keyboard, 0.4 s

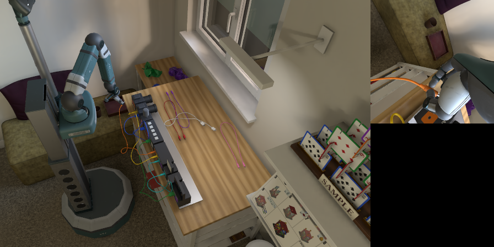R -394 1495 1486, 54 83 -13, -49 43 76, 1, tips 16 33 107, 19 54 109, 6 45 63. Base. Camera 2351, 3 75 66, 100 -4 0

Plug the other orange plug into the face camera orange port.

> d35 f20 i4 e6 l1 x1 thumb 0 -1 1 index 0 1 1
